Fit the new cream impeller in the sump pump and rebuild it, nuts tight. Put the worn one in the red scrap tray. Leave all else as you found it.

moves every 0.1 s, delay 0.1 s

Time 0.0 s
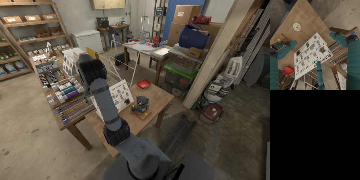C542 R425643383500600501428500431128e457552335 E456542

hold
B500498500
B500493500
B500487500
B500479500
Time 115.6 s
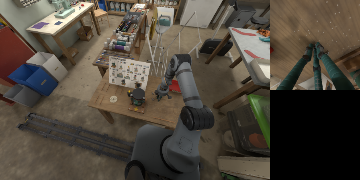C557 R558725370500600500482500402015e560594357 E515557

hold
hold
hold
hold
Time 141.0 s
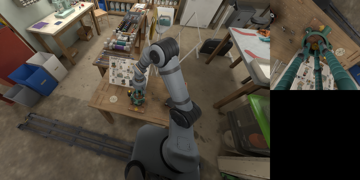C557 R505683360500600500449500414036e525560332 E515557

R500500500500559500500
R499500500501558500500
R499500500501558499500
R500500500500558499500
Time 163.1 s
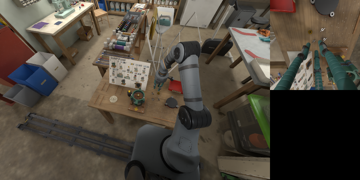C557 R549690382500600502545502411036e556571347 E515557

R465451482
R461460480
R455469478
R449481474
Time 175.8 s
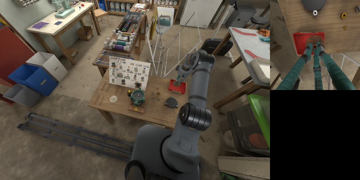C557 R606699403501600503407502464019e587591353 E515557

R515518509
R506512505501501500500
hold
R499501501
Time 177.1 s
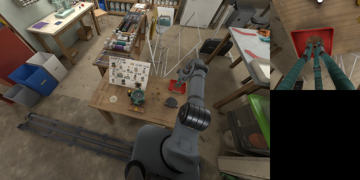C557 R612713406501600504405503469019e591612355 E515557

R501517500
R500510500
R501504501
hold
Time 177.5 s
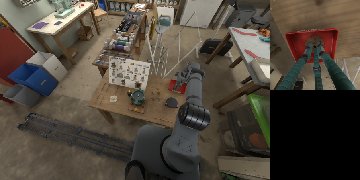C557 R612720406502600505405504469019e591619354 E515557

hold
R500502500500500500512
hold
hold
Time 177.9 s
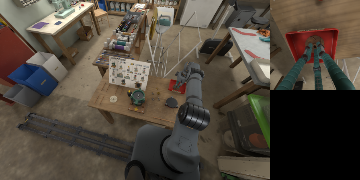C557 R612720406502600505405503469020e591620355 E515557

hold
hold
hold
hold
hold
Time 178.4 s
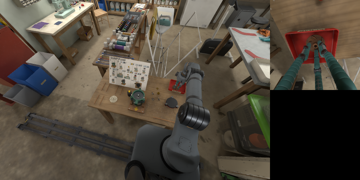C557 R612721406502600505405503469032e591620354 E515557

R500497501
R499492500
R497483499
R493476497500500500509
R484469492
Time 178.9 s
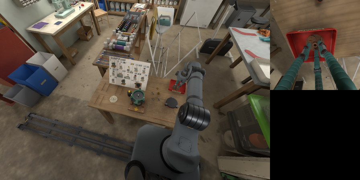C557 R611717406502600505405504469032e591614355 E515557

R472465488
R462464483499500500500
R455465480498500501500
R451464478497500501500
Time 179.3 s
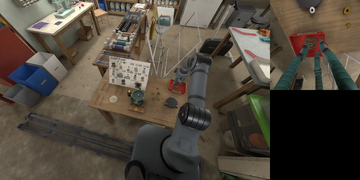C557 R601703402503600506405504469041e585592354 E515557

R450464477497500501500
R451465478497500501500
R451465478497500501500
R451465478496500501500e472470481
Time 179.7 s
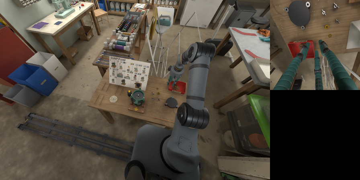C557 R580688392502600504405503469041e572572349 E515557

R450465478
R451465479497500501500
R450467480
R447474482
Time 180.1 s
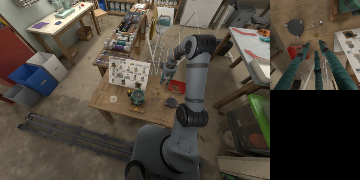C557 R559673383501600502405501469041e560559339 E515557

R445481485
R441488488
R439494491
R436498492
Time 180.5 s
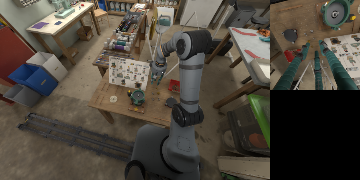C557 R536664377501600501405501469041e546552332 E515557

R436499493
R437500493
R438501493
R437500493
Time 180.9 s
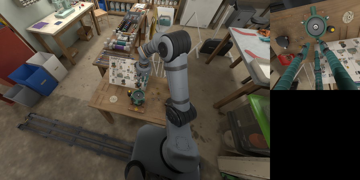C557 R509663373501600500405501469041e529554331 E515557

R436500493
R436500494
R438502494
R443509495
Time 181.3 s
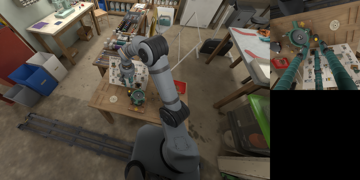C557 R482663370501600500405501469041e512558331 E515557

R449519497
R457532500
R465543502
R471552504
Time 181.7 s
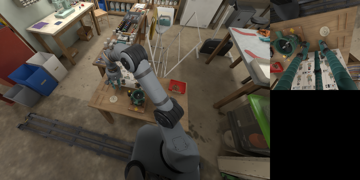C557 R459671369501600499405501469041e495568333 E515557

R474556506
R477558506
R479557505
R484549505
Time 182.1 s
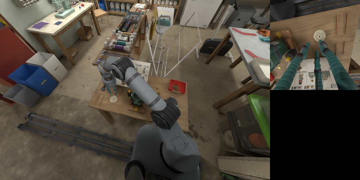C557 R447694370501600499405501469041e482588337 E515557

R489540504
R494528503
R498517502
R500507502
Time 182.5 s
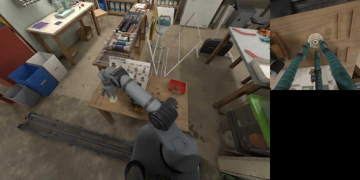C557 R442711371501600499405500469041e477605338 E515557

R500502501
hold
hold
R500504500500500500494
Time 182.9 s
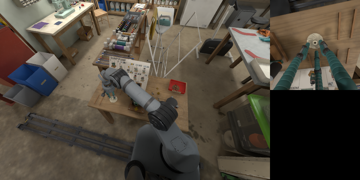C557 R442713372500600500405500469041e477606338 E515557

R500509500
R499516499
R499519499
R499517499
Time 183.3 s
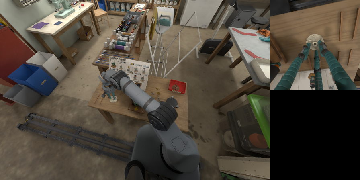C557 R441718371500600499405500469035e476609338 E515557

R500511501501500500476
R500505501
hold
hold
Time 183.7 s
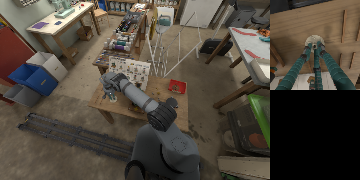C557 R441722372500600500405500469021e476614338 E515557

hold
hold
hold
hold
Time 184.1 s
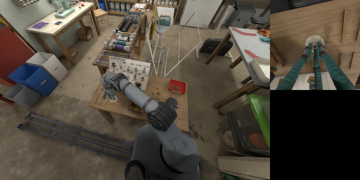C557 R441722371500600500405500469020e476614338 E515557

hold
hold
R500496500
R500491500
R502481499
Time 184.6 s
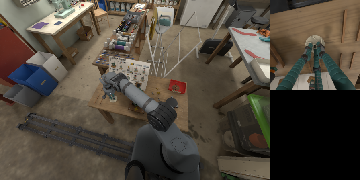C557 R441722371500600500405500469020e476613338 E515557

R504472499499499500500
R509461498499497500500
R515453497499496500500
R520446496500494500500
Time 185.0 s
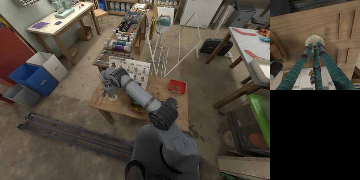C557 R443710371500600500406500467020e478601338 E515557

R525443495499493499500
R527442495499492499500
R528442495499492499500
R531446494499492498500
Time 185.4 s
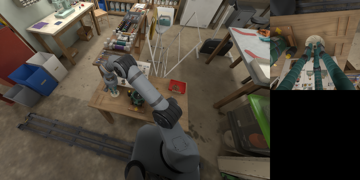C557 R453686369499600501409499458020e488578335 E515557

R536453493498492498500
R544465492498492499500
R552477491499492499500
R559487490499492499500
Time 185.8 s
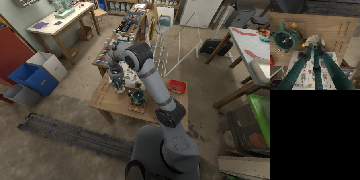C557 R468666367499600501415500447020e503561330 E515557

R562493488499492499500
R559499489499493499500
R551504491499494499500
R537513493499496499500
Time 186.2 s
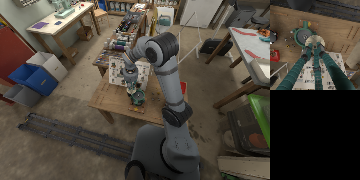C557 R493663362499600501421500438020e521552325 E515557

R524520495499497499500
R511524498
R503526500
R500523500
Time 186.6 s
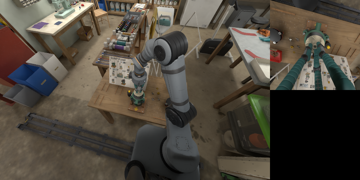C557 R505670360500600500425500434020e526553327 E515557

R500517500
R501511500
R501507500
R500503500
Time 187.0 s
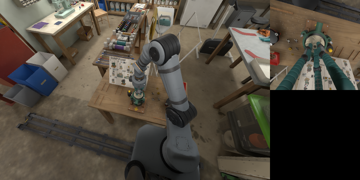C557 R505679360500600500425500434020e524557332 E515557

hold
hold
hold
R500504500
R500508500
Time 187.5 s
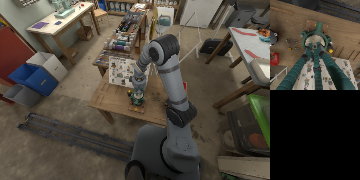C557 R505679360500600500424500434020e523557332 E515557

R500512500
R500514500
R500513500
R500508500
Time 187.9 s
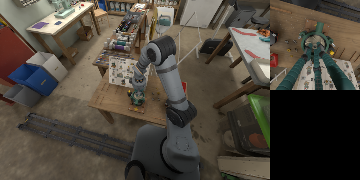C557 R505684360500600500425500434020e522560334 E515557

R500503500
hold
hold
R500501500500500500512
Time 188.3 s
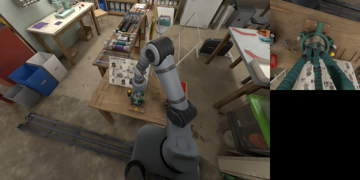C557 R505686360500600500424500434020e521561336 E515557

hold
hold
hold
hold
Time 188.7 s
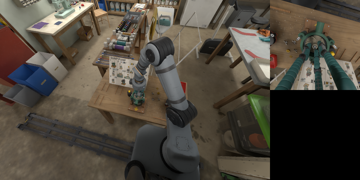C557 R505686360500600500424500434032e521561335 E515557

hold
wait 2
R500497500
R500492500
R500484500
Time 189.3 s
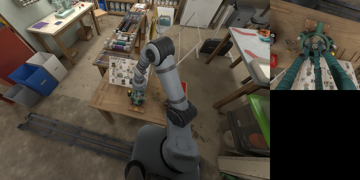C557 R505685360500600500424500434032e521561335 E515557

R500476500
R501470501
R503468503500499500509
R509473508499497500500
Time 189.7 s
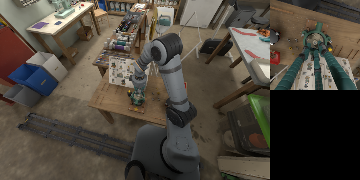C557 R505674360500600501425500434032e525555330 E515557

R518480515499494500500
R530489524500491500500
R539497532500488500500
R545505536499486500500
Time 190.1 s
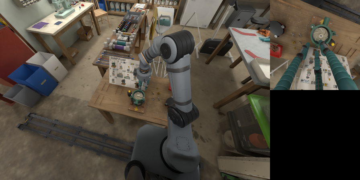C557 R515667368500600500432500427041e533552329 E515557

R545511537500485500500
R543521535501485500500
R539530532501484500500
R535539529501484500500
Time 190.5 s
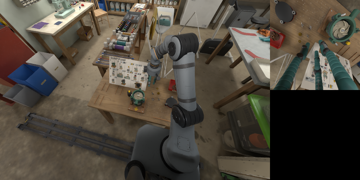C557 R533673383500600499450499414041e543559339 E515557

R533545527501485500500
R531549526501485500500
R530550526501485500500
R528549524502485500500
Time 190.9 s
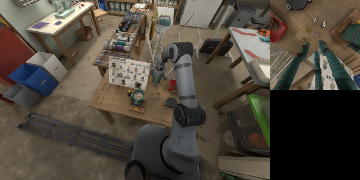C557 R548693394500600498471498404041e552575352 E515557

R527549522502486500500
R521543518502489500500
R514536513502492500500
R506525508
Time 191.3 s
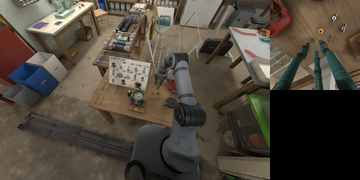C557 R558712402499600499489499401041e559595360 E515557

R501516504
R499507502
R499502500501500499500
R500500500
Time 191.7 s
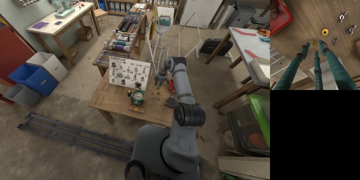C557 R560718404500600500491500400041e560603362 E515557

hold
R500501500500500500495
R500504500
R500509500
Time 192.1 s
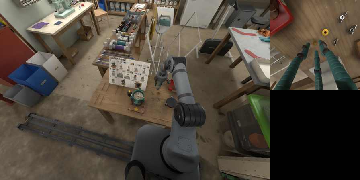C557 R560718404500600500491500400037e559603362 E515557

R500514500
R501517501
R501514500
R500509500500500500482
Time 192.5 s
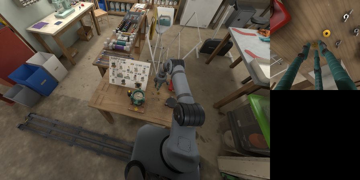C557 R560724404500600500491500400036e559608362 E515557

hold
R500502500
hold
hold
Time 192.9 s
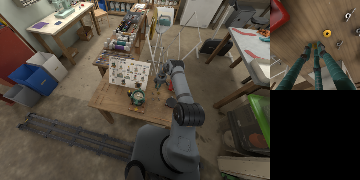C557 R560725404500600500491500400022e560610362 E515557

hold
hold
R500501500500500500494
hold
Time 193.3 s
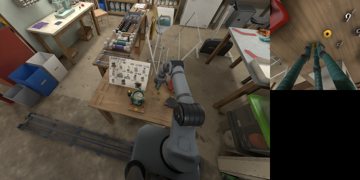C557 R560725404500600500491500400022e559610362 E515557

hold
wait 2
R500497500
R500492500
R500484500
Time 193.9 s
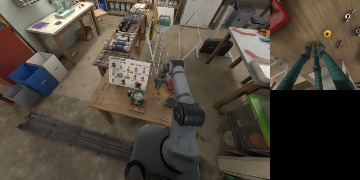C557 R560725404500600500491500400022e559609362 E515557

R499476499
R495467496499499500500
R490461492499497500500
R483456486499495500500
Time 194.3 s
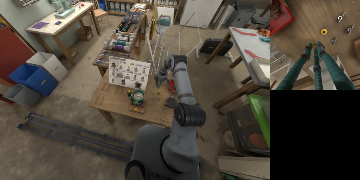C557 R558713403500600501492501400022e559600361 E515557

R477454480499494500500
R472452477499494500500
R469452475499493500500
R468451474498492500500
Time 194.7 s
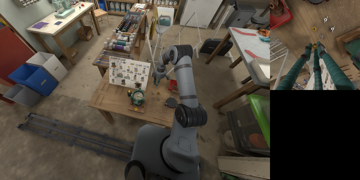C557 R548693395500600502501502400022e554580354 E515557

R467452473498492500500
R465456472498493500500
R463464470499493500500
R459473467499492500500
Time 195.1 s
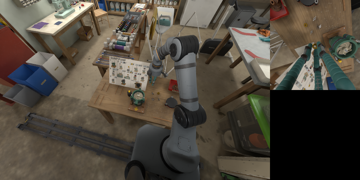C557 R534674383500600501512501401022e547562342 E515557

R455482464499492500500
R454491463498493500500
R455498464498493500500
R462506470499494500500
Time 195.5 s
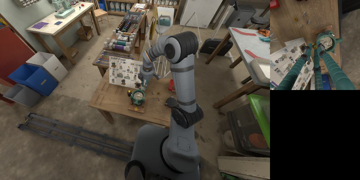C557 R515667368500600501523501403022e537554330 E515557

R472514478500496500500
R484522487499497501500
R494526495
R499525499
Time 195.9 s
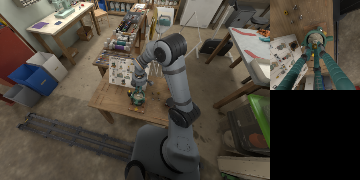C557 R505674360500600500528500404022e528555328 E515557

R500522500
R500517499501500500500
R500512500
R500508500
